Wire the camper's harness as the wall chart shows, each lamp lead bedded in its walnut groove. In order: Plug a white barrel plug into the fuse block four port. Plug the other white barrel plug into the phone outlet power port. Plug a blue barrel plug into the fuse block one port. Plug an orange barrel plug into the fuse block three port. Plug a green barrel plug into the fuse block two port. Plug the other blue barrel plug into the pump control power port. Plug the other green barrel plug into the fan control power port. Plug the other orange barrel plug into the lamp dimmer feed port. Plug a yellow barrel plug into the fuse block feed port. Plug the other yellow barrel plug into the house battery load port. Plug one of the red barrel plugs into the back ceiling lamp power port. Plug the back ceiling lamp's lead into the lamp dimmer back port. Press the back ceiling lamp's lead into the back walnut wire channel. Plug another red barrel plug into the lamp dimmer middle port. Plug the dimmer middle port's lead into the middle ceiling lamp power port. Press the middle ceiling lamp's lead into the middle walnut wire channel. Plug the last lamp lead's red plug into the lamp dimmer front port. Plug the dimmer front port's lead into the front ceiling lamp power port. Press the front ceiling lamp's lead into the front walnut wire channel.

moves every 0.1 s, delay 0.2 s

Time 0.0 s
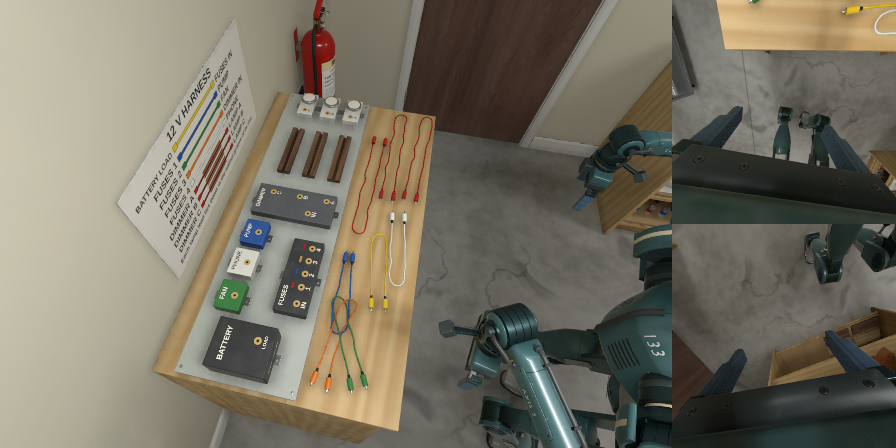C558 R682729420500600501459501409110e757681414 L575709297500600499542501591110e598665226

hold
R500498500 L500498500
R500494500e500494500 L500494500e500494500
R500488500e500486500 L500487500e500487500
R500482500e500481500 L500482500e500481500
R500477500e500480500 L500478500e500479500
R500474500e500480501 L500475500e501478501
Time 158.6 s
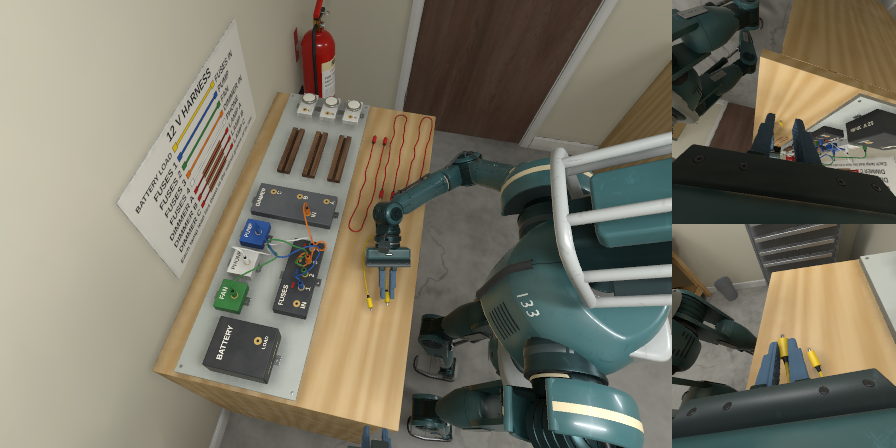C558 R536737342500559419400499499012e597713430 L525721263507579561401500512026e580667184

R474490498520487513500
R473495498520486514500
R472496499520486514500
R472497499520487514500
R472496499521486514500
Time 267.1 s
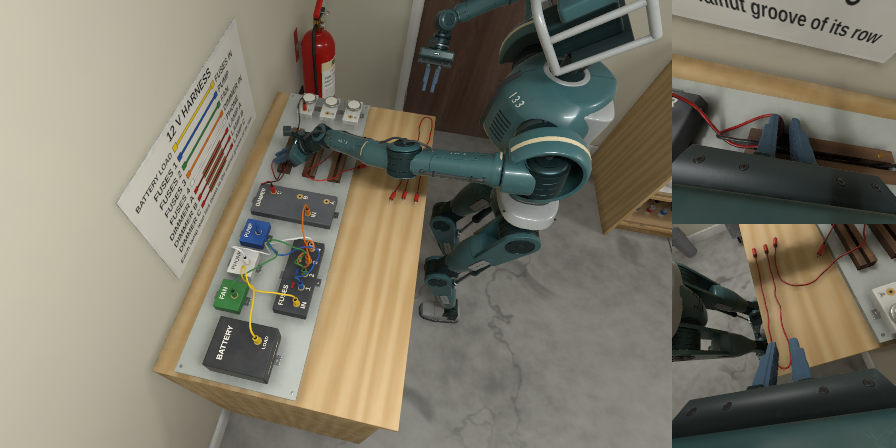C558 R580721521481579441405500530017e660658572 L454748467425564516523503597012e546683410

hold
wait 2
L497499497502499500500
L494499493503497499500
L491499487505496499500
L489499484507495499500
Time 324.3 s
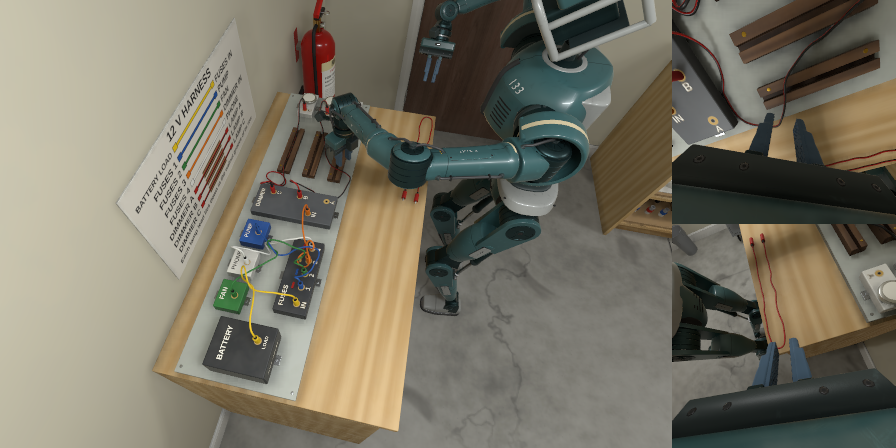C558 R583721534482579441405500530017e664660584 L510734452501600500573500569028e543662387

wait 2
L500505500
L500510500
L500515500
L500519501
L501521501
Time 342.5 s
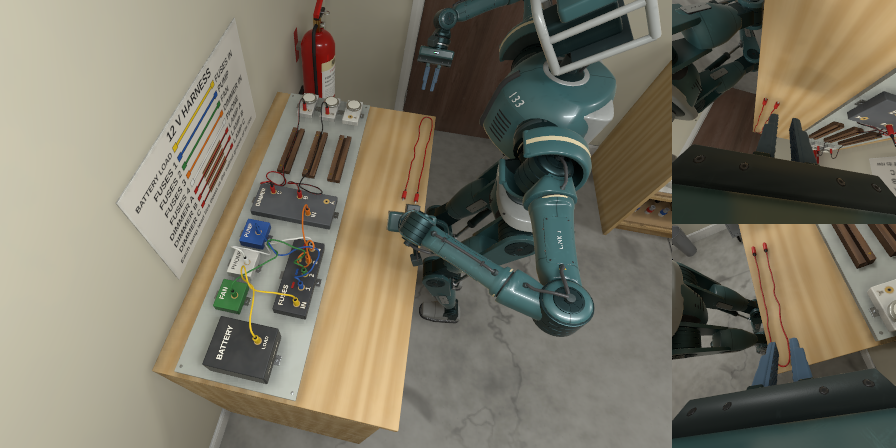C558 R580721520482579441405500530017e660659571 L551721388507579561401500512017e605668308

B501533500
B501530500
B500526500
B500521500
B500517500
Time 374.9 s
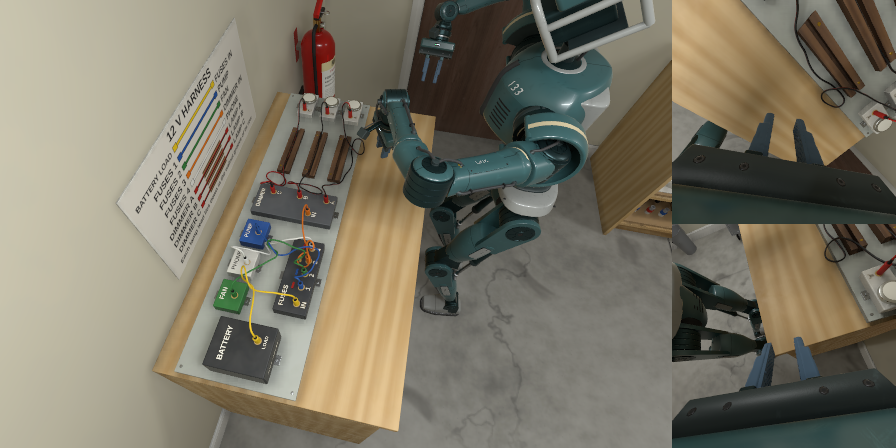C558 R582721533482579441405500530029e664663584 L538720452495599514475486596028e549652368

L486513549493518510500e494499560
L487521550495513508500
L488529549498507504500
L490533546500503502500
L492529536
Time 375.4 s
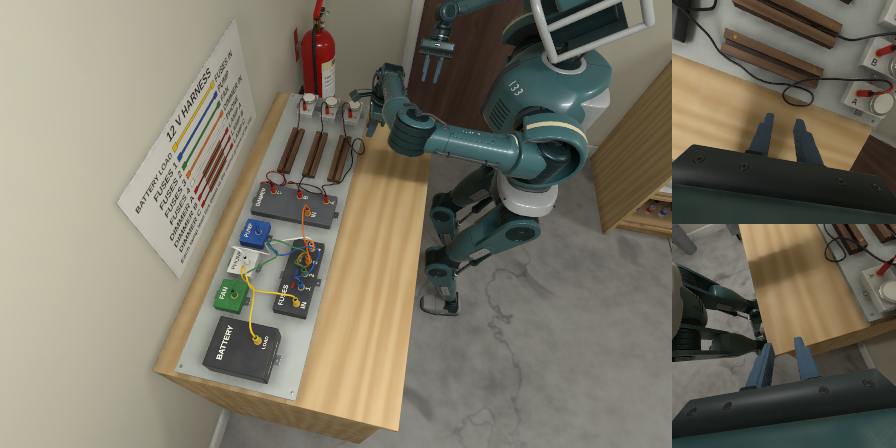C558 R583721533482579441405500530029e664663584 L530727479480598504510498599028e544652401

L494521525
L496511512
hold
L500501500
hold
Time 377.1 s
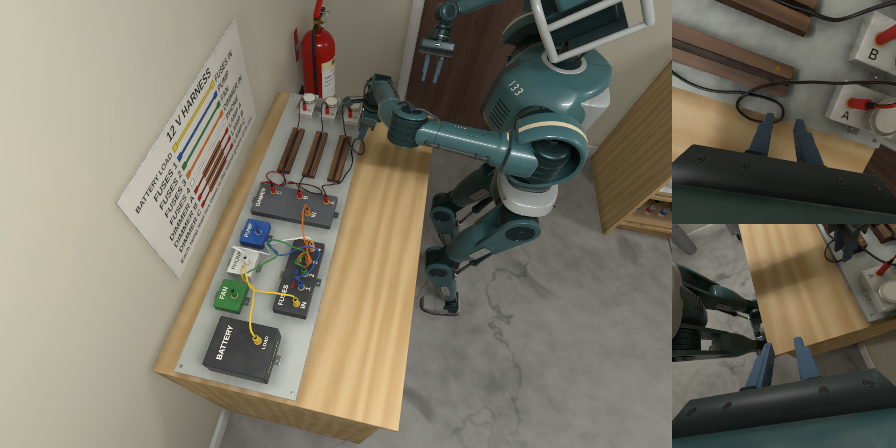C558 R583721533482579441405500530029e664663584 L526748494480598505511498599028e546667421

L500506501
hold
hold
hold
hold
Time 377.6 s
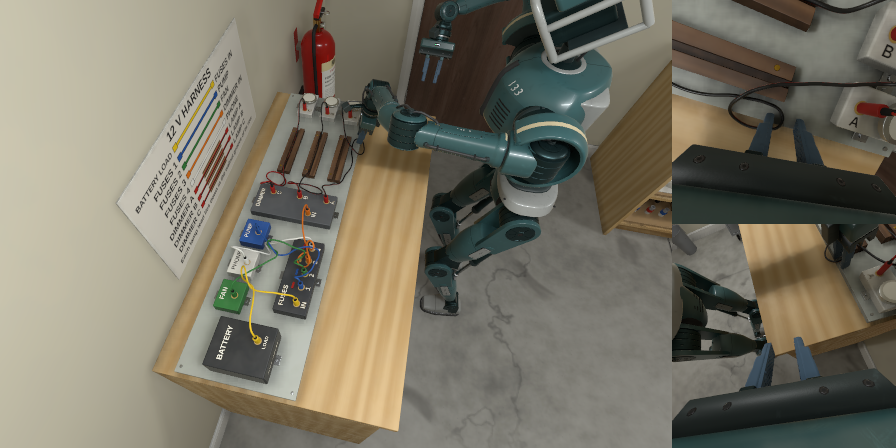C558 R583721533482579441405500530029e664663584 L525752494480598505511498599028e547670422

L500501500
hold
L500502500
L500504500
L500500500
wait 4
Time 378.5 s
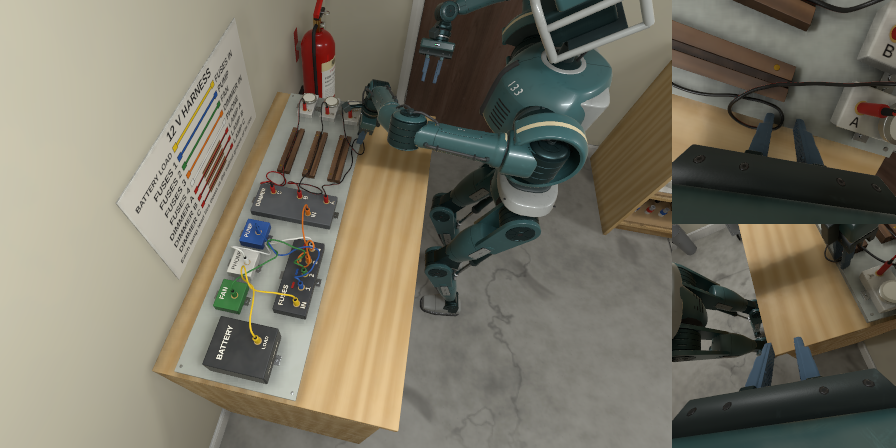C558 R583721533482579441405500530029e664663584 L525752494480598505511498599028e547671422

hold
L499500499
L499500498500500500472
hold
L500500500
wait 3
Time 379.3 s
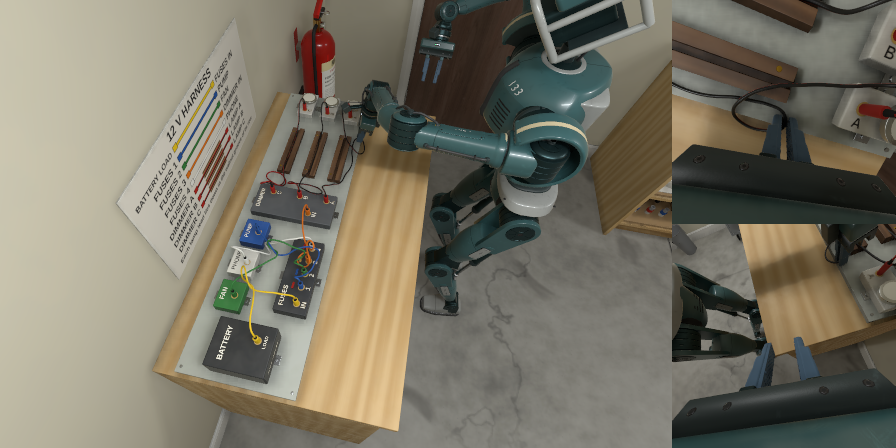C558 R582721533482579441405500530029e664663584 L525752493480598505511498599005e546671422

L500498500
L500487500
L500473499500499499500
L499460495500494499500
L498451491501487498500e497472489
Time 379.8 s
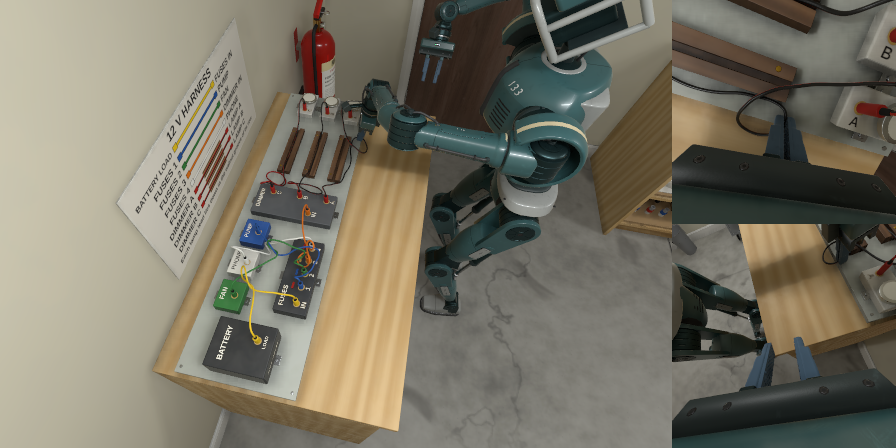C558 R582721533482579441405500530029e664663584 L525750494480598505511498599003e546669421

L498450486501480497500e498471486
L497454483501475496500e499474485
L496457481502473496500e500475483
L496458480502472496500
L497459480502472496500
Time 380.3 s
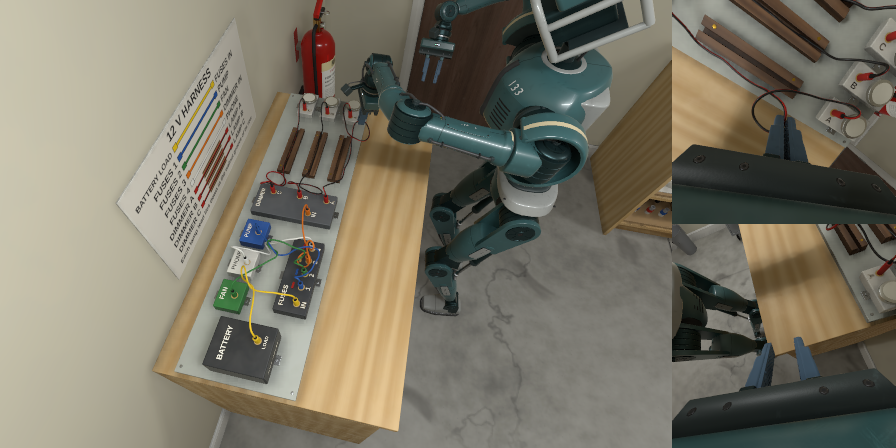C558 R583721533482579441405500530029e664663584 L524725488483599501483496598003e545656414

R499500499501500500511 L497458481502472496500
R492500493503500499500 L496458480502472496500
R483500484506499498500 L496458480502472496500
R473501475510498497500 L496460481501472495500e506479488
R465502468513498497500 L496459481501471495500
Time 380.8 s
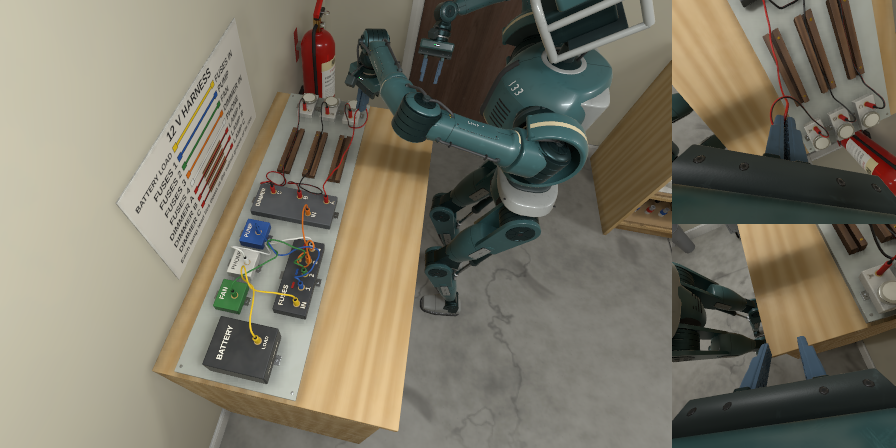C558 R581721532482580443405500530040e662664585 L522702477490599499434494575003e546644405

R462501466514498497500 L496460481502472496500
R461500465515498497500 L494465479502474496500
R460500465515498497500 L489487475501481497500
R461501464514498496500e422505470 L484511472501488499500
R461500464514498496500 L482526472
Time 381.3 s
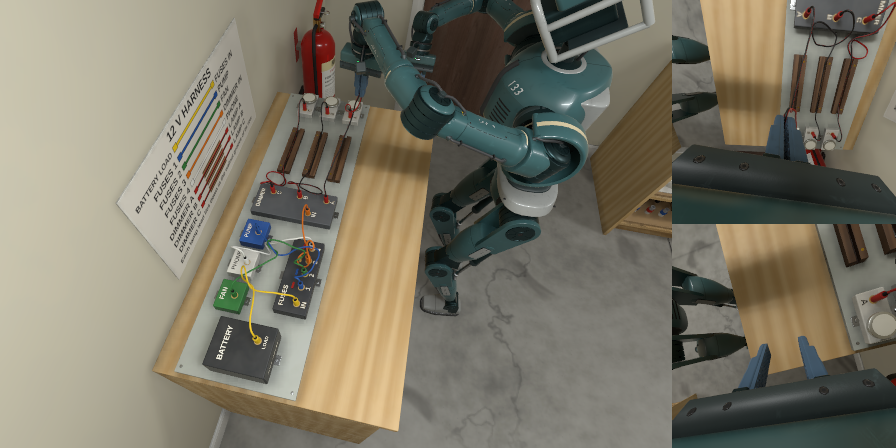C558 R563721515489592462404499526040e626677584 L520681466499600499405499532003e549635398

R461499465514498497500 L483530475500499500500
R461500464514498497500 L484533476e497514483
R463500466513498497500 L484533477e498514483
R470499472511498498500 L483533476e498515484
R479499480508499499500 L483533476
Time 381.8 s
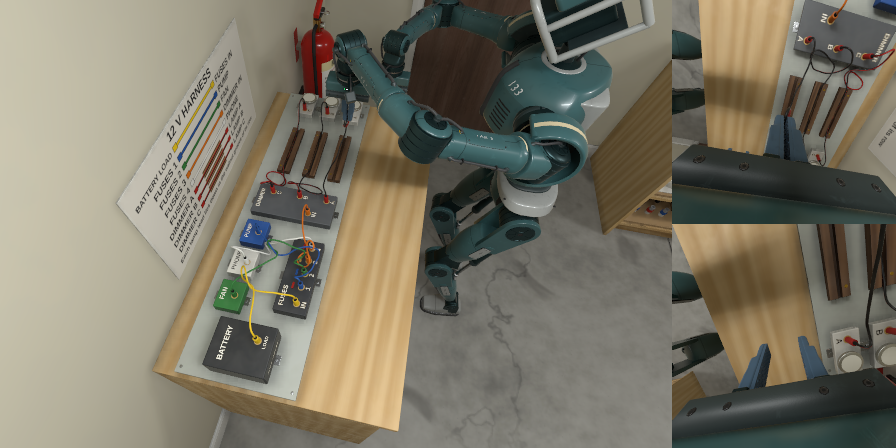C558 R539721493498600490403500523040e583676556 L510695451500600500402500521003e547643384

R489500490 L484532477
R496500497501500500500 L484531478
L487526481
L491519486
L495509493
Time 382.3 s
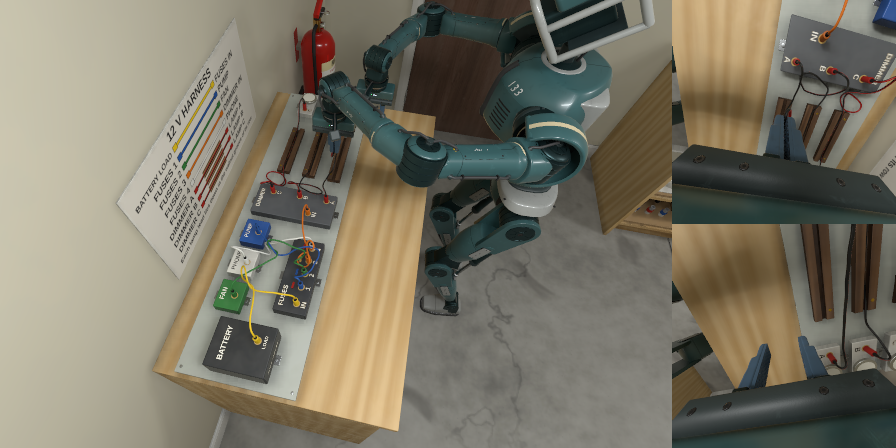C558 R531721486500600500402500522040e576674546 L502711439500600500402500521003e546650379

hold
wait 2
L500500500
hold
hold
R490503503
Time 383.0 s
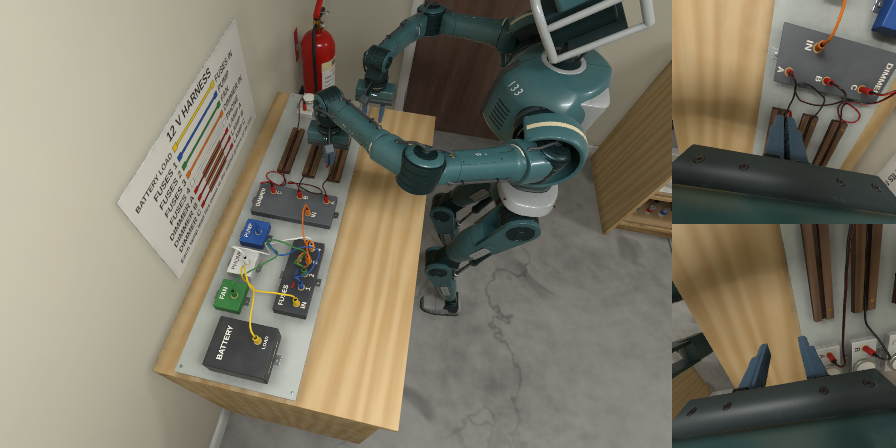C558 R531721486500600500402500522040e576674546 L499716435500600500402500521003e546653377

R478505506500500501500
R467508509500500502500
R458510511500500503500
R456512511501500503500e491498480
R460514511501500503500
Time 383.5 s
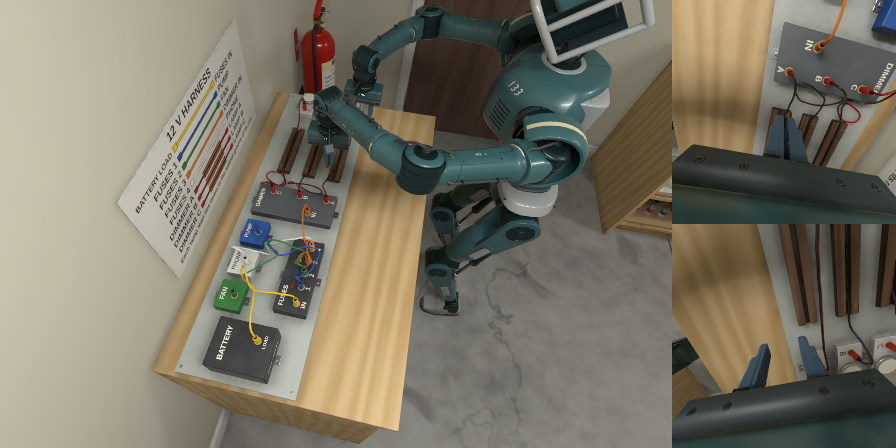C558 R520724489498600500402498522040e575674543 L500716435500600500402500521003e546653377

R473518508
R486522504
R494518501
R498513500
R500507500500500501500
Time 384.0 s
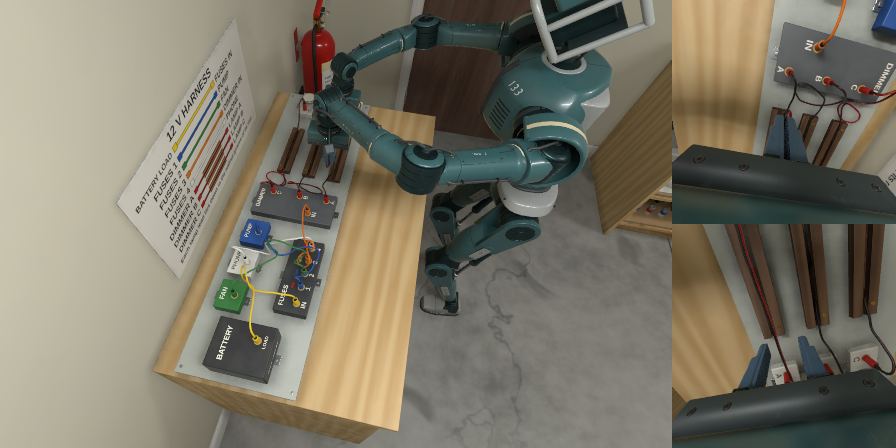C558 R506733493496600501402496521040e571676534 L499716435500600500402500521003e546653377

hold
hold
hold
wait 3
R504496501500500500480
R508493502
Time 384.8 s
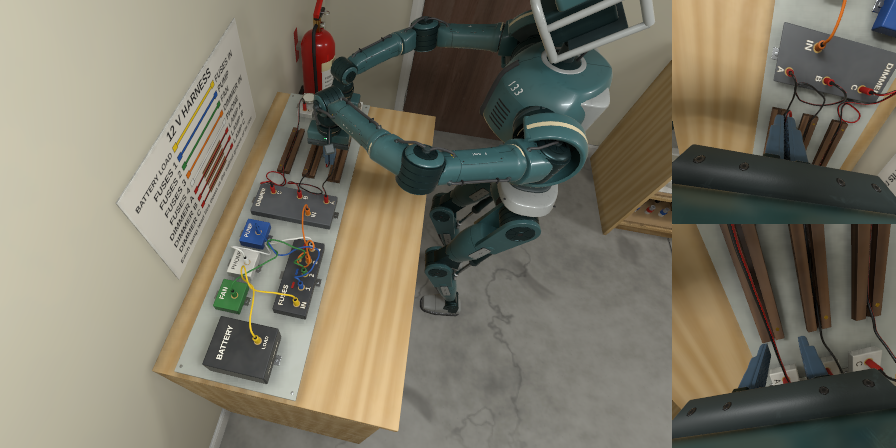C558 R505735493495600501402495521040e571678534 L500716435500600500402500521003e546653377

R506494502
R502498501500500500470
hold
hold
hold
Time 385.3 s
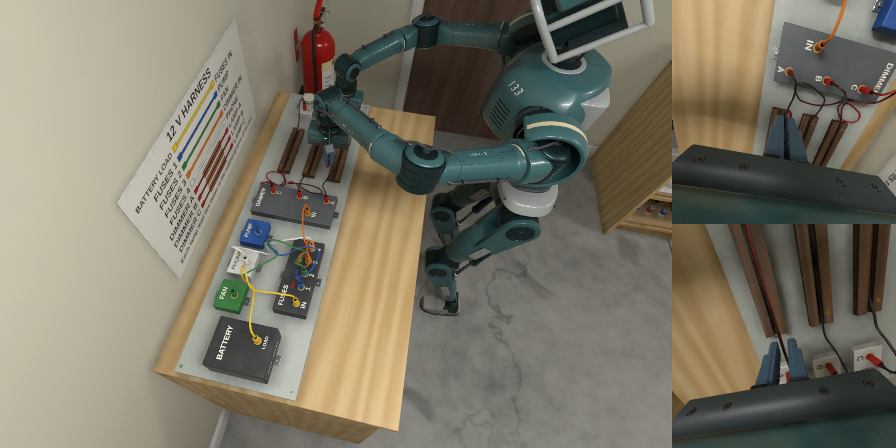C558 R508733494495600501402495521007e572677536 L500716435500600500402500521003e546653377

hold
R501500500
R501500501500500499500 L501500501
R502501503 L501502503
R503502503499500499500 L501505504
R504504504499500499500 L501511504
R504507505500500498500 L501517503500499500500
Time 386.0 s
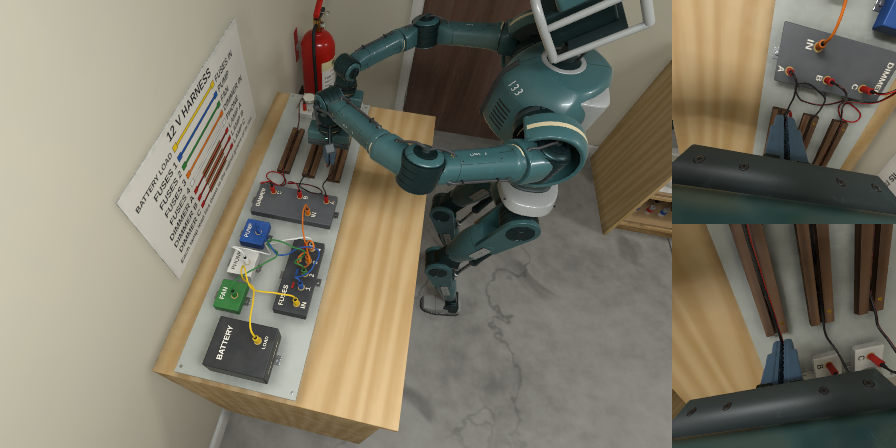C558 R508733495496600501402496521003e572677537 L500716436500600500402500521003e546653377

R505510506500500498500 L501527503
R505513507 L501536502e498513503
R504516507500500499500 L501543502e498516504
R504517506500500498500 L501544502e497520506
R503514505 L501537501
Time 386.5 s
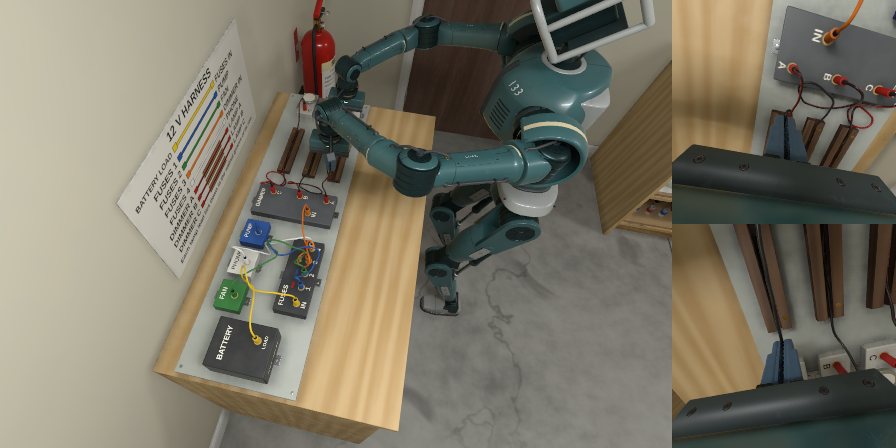C558 R511738498498600500402498521003e574680539 L500728438500600500402500521003e545658379

R502510503 L500525500
R502506501 L500513500
hold
hold
hold
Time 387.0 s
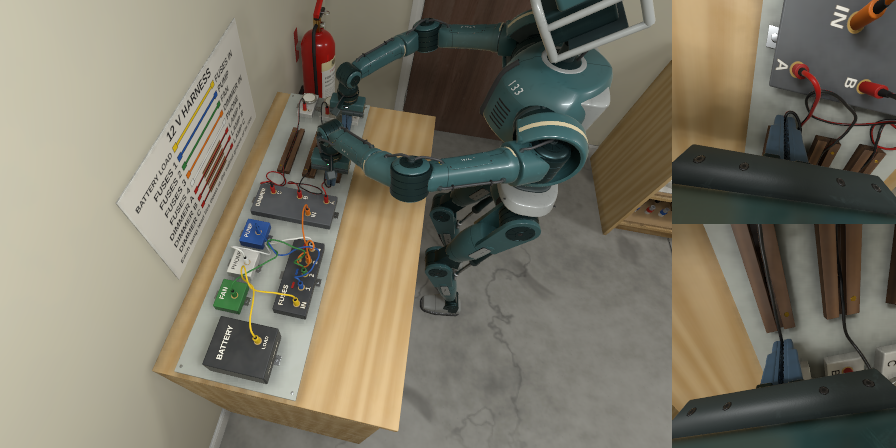C558 R512744500500600500402500521003e575683540 L501745438500600500402500521003e544666381

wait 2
L500500499
L499500498
L499500497
L499500497
L499500496
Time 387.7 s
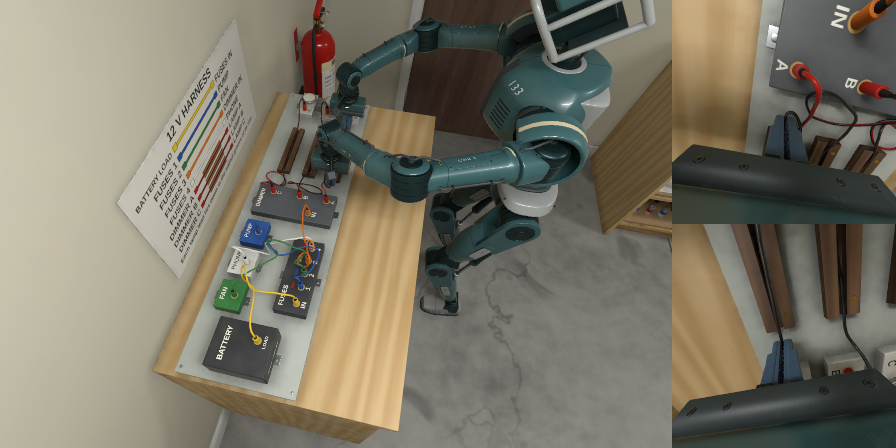C558 R512744500500600500402500521003e575683540 L501745438500600500402500521003e544666381

R500500501 L499500495
R500500501 L500500501
hold
hold
hold
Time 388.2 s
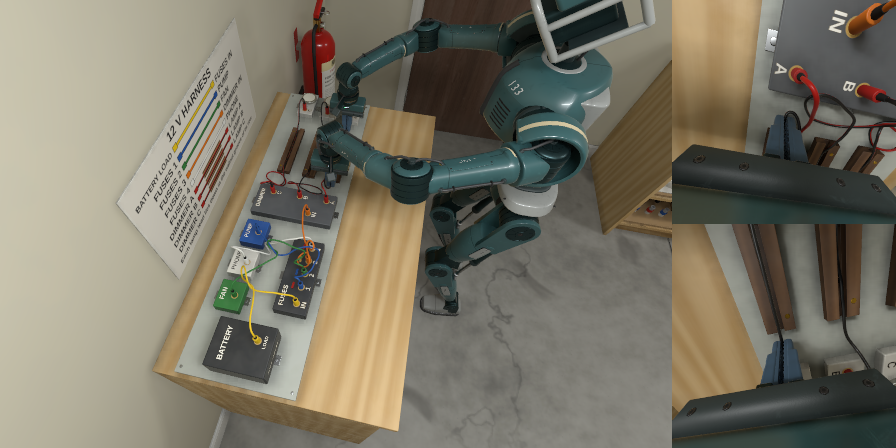C558 R512744499500600500402500521003e575683540 L500745437500600501402500521003e544667380

hold
hold
R500502500 L500503499
R500504500 L500505499
R499506500 L500507499
R499506501 L500508500
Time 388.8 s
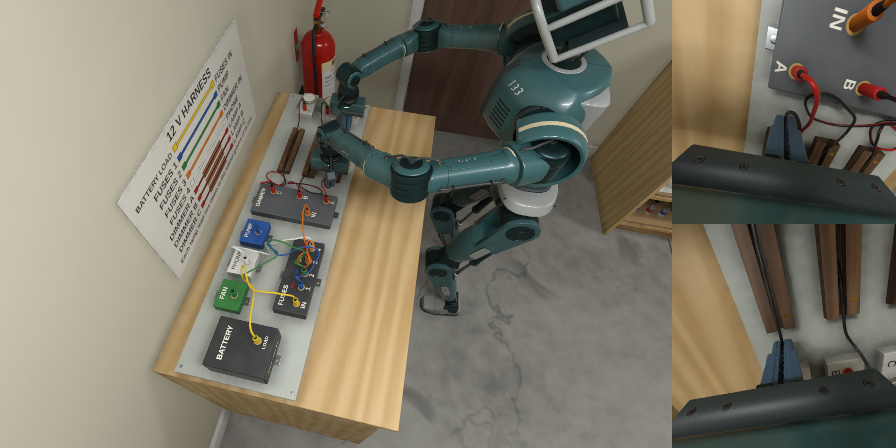C558 R512745499500600500402500521003e575683540 L501745438500600500402500521003e544667381

R500507501499500500500 L500508500
R500507500 L500507499
R500506500 L499507499
R500506500 L499507499
R500505501 L500506499
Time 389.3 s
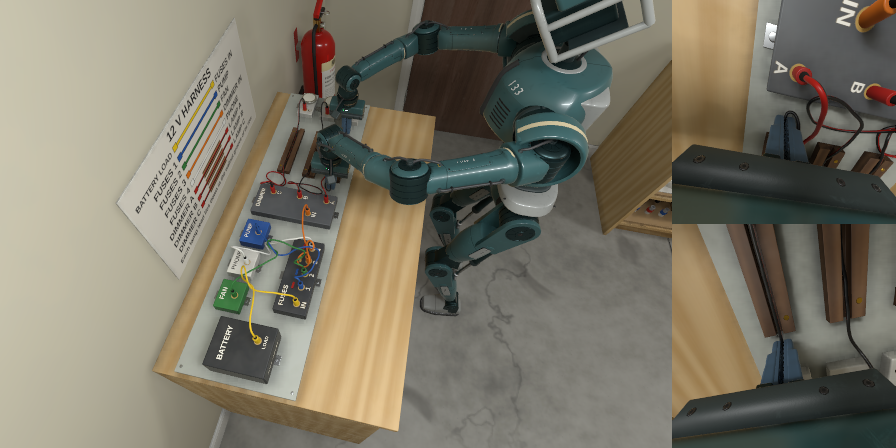C558 R512748500500600499402500521003e575685539 L501749438500600500402500521003e544669381

R501504501 L500505499499501500500
hold
R500501501
hold
hold
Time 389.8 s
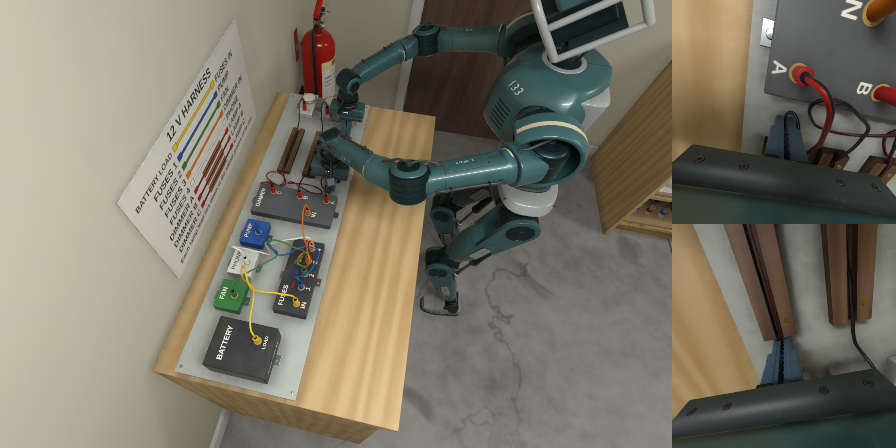C558 R512750499500600499402500521003e575686539 L501752438500600500402500522003e544671382

L500500500500500500500
hold
hold
hold
L500500500
hold
hold
hold
R500500500500500500514 L500500500500500500513
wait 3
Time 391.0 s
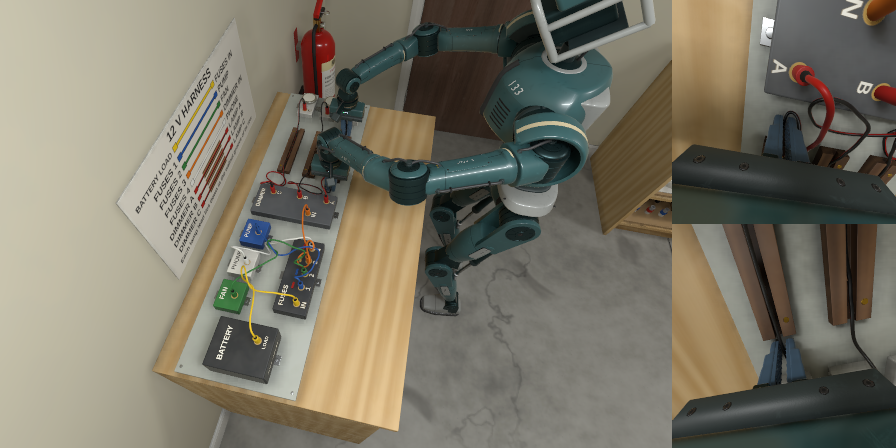C558 R512750500500600500402500521013e575686539 L501752438500600500402500522010e544671382

hold
R500495500 L500495499
R500487500 L500488498
R501475500 L500477499
R502464500 L500467500
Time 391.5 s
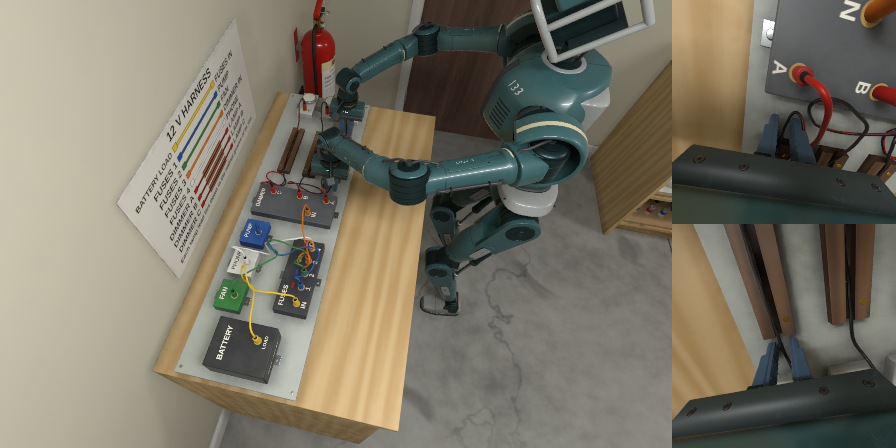C558 R512749500500600499402500521017e575686539 L501750438500600500402500522016e544670382

R507455499501500500500 L500458500
R514449497e502476512 L500452500e502474497
R520446497e505474516 L501446501499500500500
R525445498499500500500 L501443501499501501500
R534458504496500500500 L503454504499508503500
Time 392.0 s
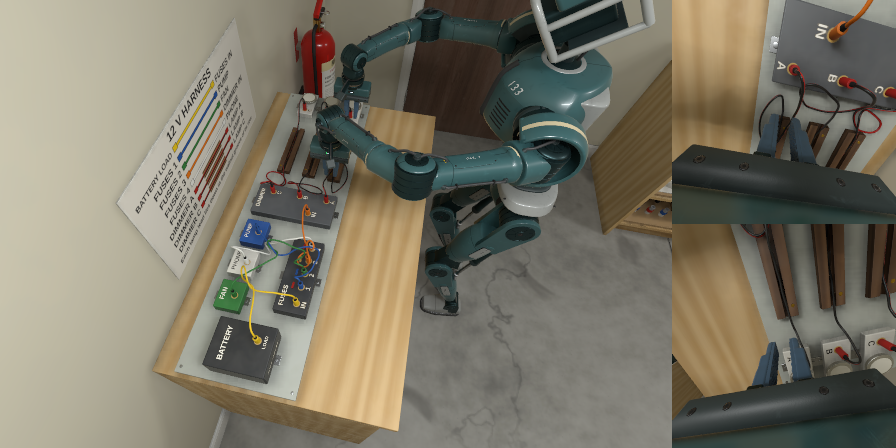C558 R516726499499600500402499521017e575677544 L500729438500600500402500522016e545661379

R544476515491501501500 L506472508497517507500
R549493525487502502500 L507488513495522510500
R551506529485502503500 L508500515495525511500
R551512529484502503500e568513551 L508507514495525511500
R551513529483502503500 L508509513495525511500e501496501
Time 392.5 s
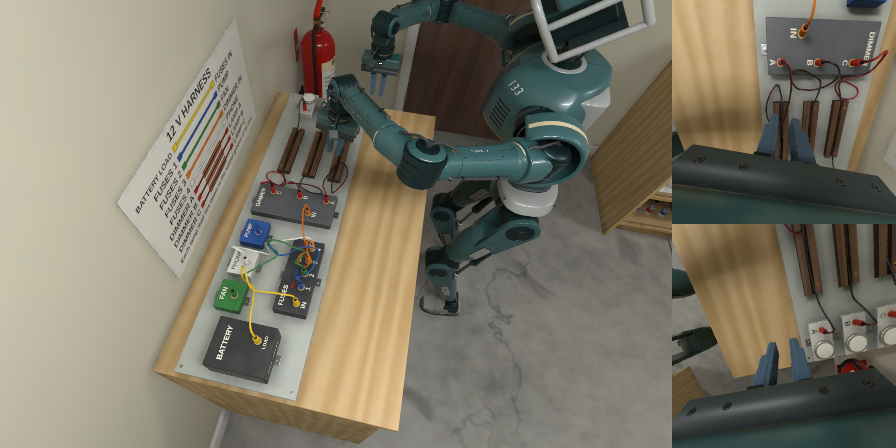C558 R538711506495599485403499523017e588673563 L503712442488599497412491547016e546650378

R550512530484502503500 L508507515496525511500e500496503
R550511530484502503500 L509507516496525511500e500497502
R550511529484502503500 L509507515496524511500
R550511529484502504500 L508507515495524511500
R543508526486502504500 L508507516495525511500
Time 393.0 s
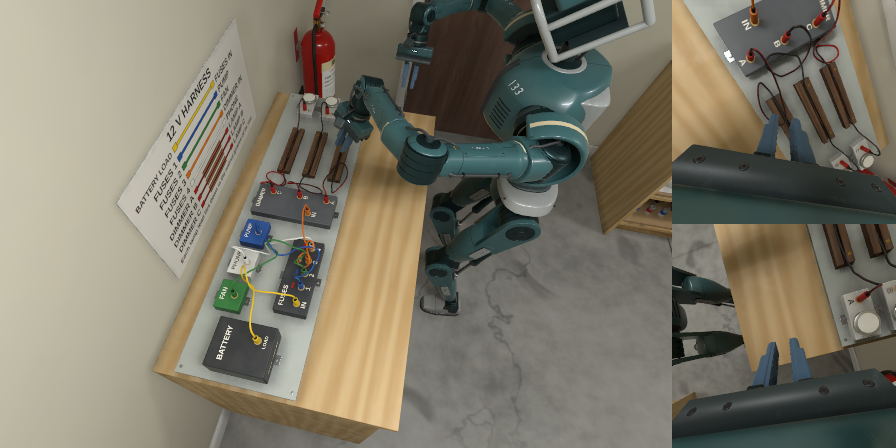C558 R565717522487590457404499527017e630675585 L508716450466594499447481583016e546648379

R532506521489502502500 L509508516496525511500
R518504512493501501500 L509508515496524511500e500499502
R507502505 L509508516496525511500e500498504
L509506517495525511500
L509506517495525511500
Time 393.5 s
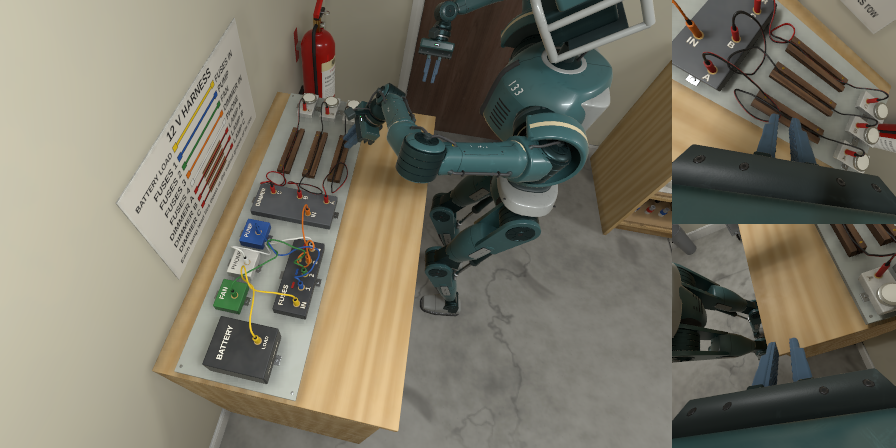C558 R582721533481579441405499530017e663662584 L512720459449585512495483598016e546649381

R500500500 L510507516496525511500
L511507516496524511500
L509506514496521509500e499501504
L507505512497516507500e499499504
L505503507498510504500
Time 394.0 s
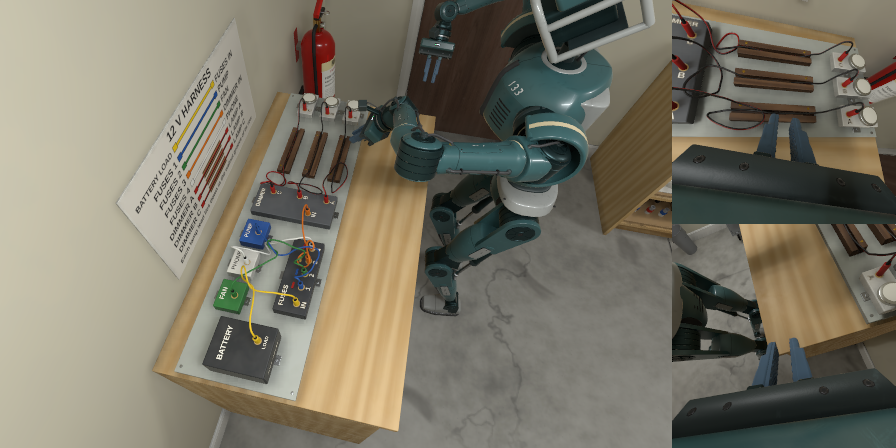C558 R582721533482579441404500530017e664662584 L518723468442576531542496590016e545650382

hold
hold
L499500500501500500500
hold
L500500500
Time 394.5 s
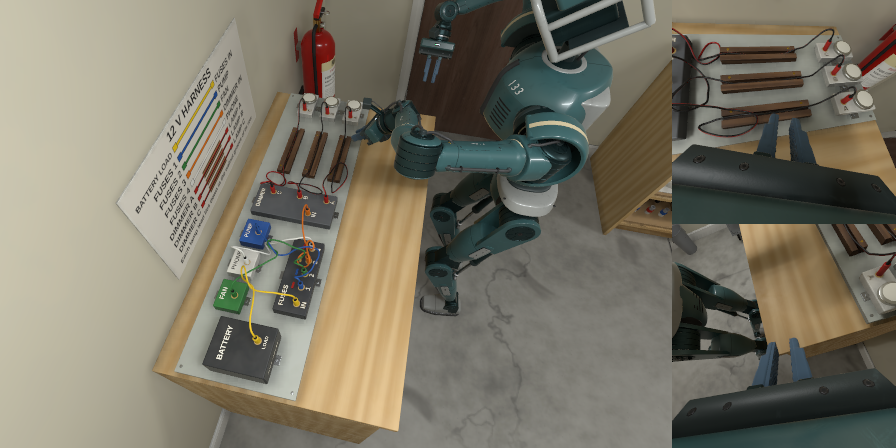C558 R582721533482579441404500530017e663662584 L520724470443573536553500585016e545650384

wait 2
L499500500499500500503
L498501498497499496500
L496502496495497490500
L494502493492495484500
L492502491490494480500
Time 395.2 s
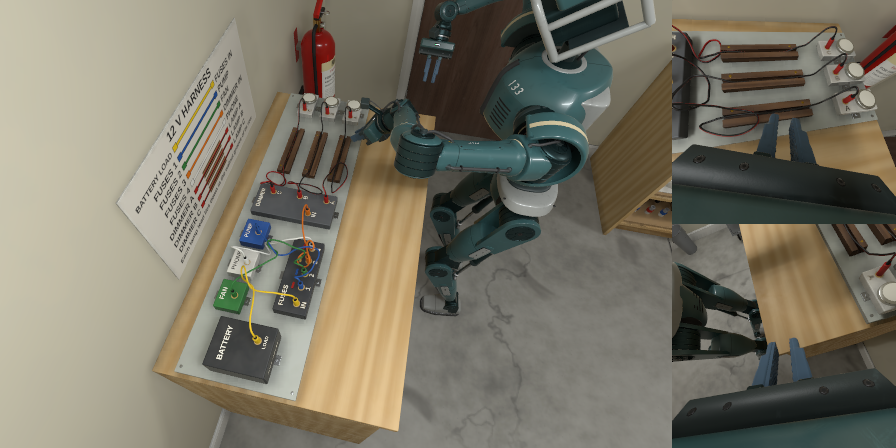C558 R582721533482579441404500530017e663662584 L519725470445577534552500585016e545649384

L492502491490493478500
L493502491489493478500
L493504490489494478500
L493507491490494478500
L493522494492495482500e495520522
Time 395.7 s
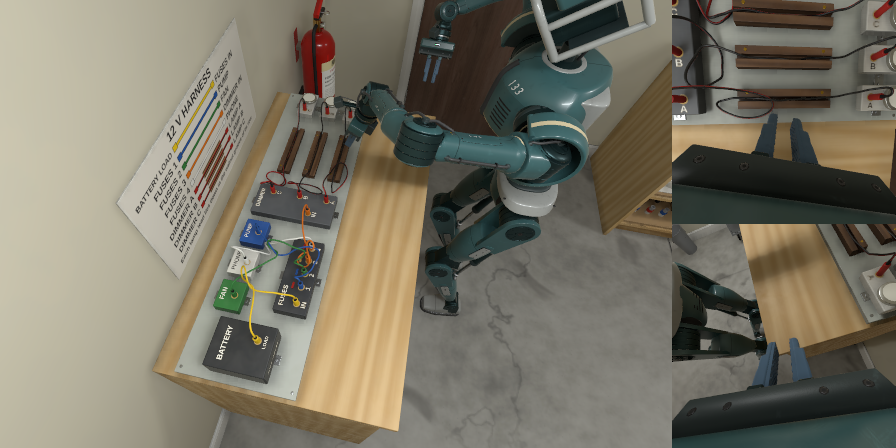C558 R582721533482579441404500530017e663662584 L514726465476596512541499591019e545646389

L492536496494497487500e495527523
L493537498496498493500e497525517
R500500500 L495528500
L498514500
L499505500
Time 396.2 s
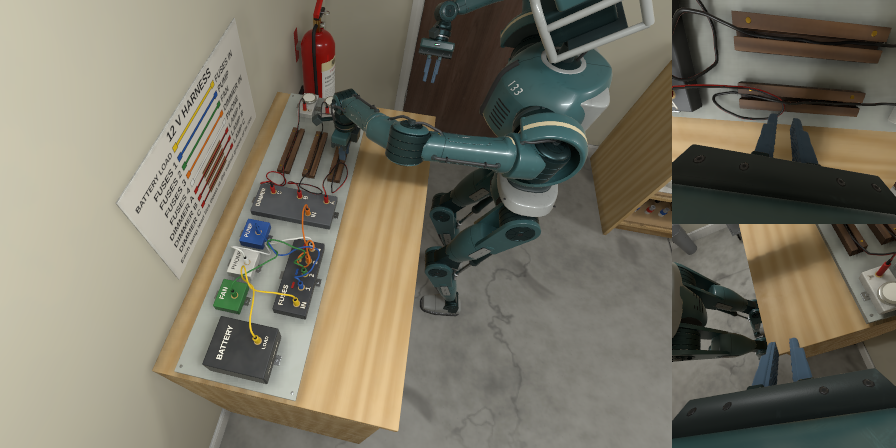C558 R582721533482579441404500530017e664662584 L511740462501600500535500594019e543658399

hold
L500500500
hold
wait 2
L500506500
L501512500
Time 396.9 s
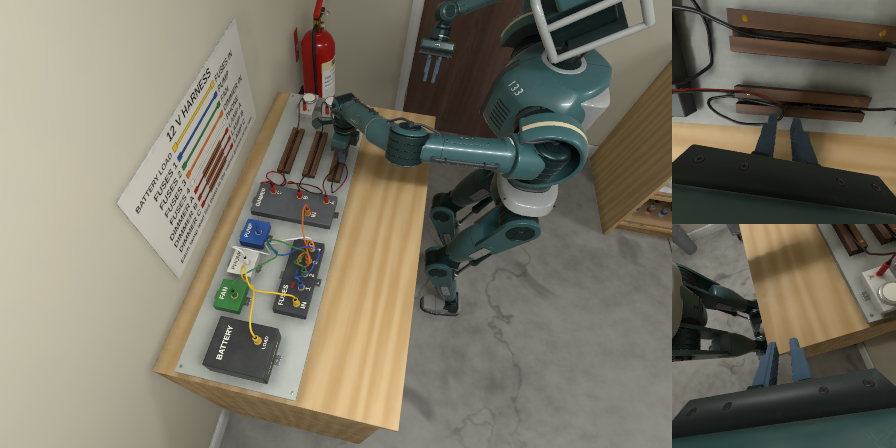C558 R582721533482579441404500530017e664662584 L510743462500600500535500594019e543660400

L501515500
L501513500
L501508500
hold
hold
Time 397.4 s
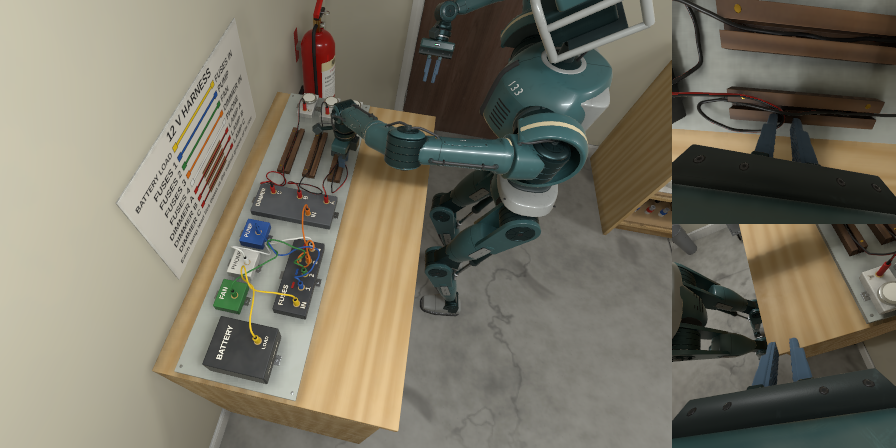C558 R582721533482579441404500530017e664662584 L511749462500600500535500594019e542663401

hold
L500500500500500500480
hold
hold
hold
hold
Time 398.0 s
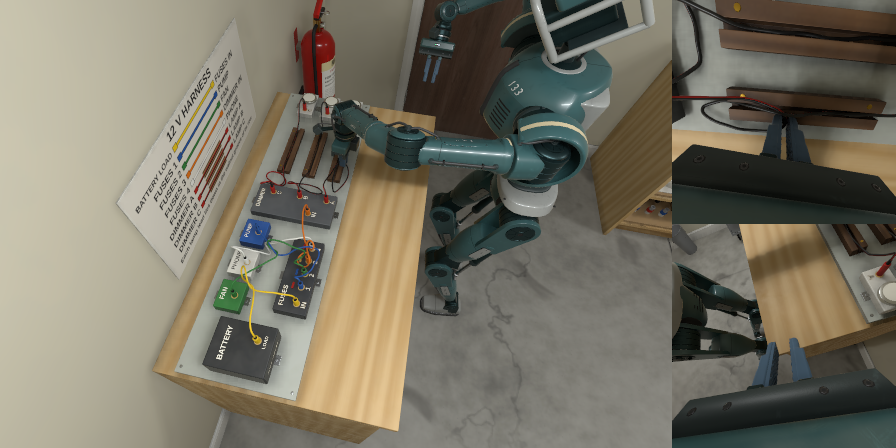C558 R582721533482579441404500530017e664662584 L511749462500600500535500594004e542664401

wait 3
L499499497
L498498493500501500500
L498498487500506500500
L499499482500511500500
L499500479500514500500e500496483
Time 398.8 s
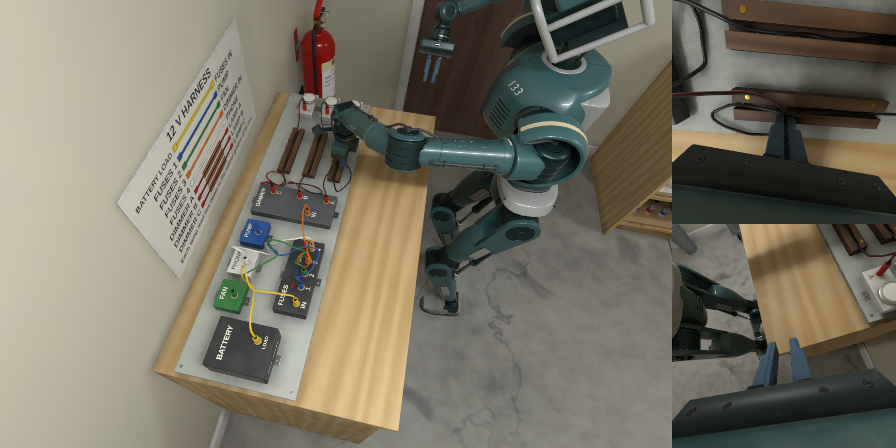C558 R582721533482579441404500530017e664662584 L510748460500600500536500593003e542663400

L499500478500515500500e501494482
L500500479500516500500
L502501479500518500500
L503502479500522500500
L504502480500525500500
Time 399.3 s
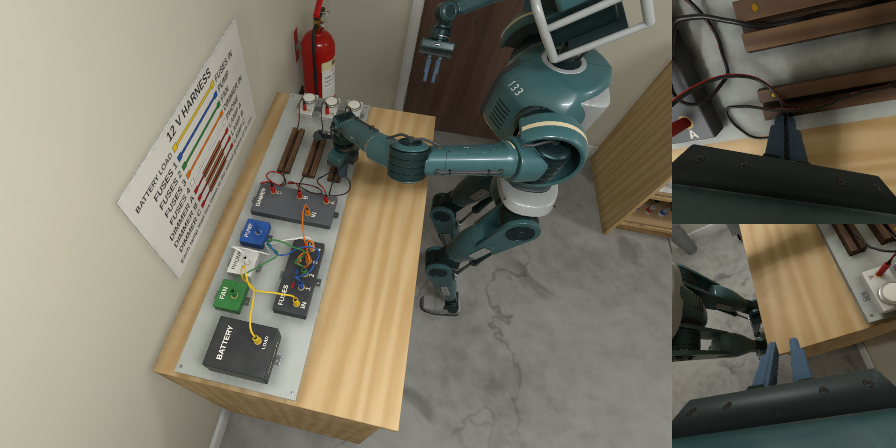C558 R582721533482579441404500530017e664662584 L510748449500600500561500579003e543661390

L505502480499526500500
L506502481499526500500e504499482
L507503484500524500500e503499486
L509505487500521499500e503500488
L510506491500519500500e502500492
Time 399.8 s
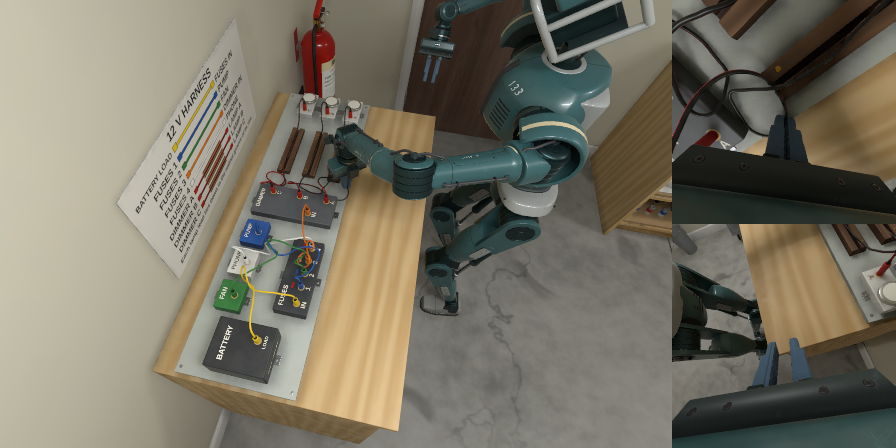C558 R582721533482579441404500530017e664662584 L513749438500600500590500543003e545662379

L510506493500517500500
L509505495500513500500
L507505496500509500500
L503503498500505500500
hold
